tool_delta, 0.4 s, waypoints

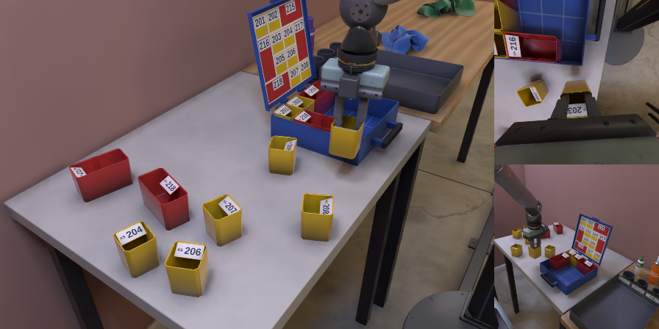R 181 418 724, -1 100 0, 90 0 -44, 29. Camera 540, -2 57 82, 100 3 0

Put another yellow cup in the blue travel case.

R570462480499501589503
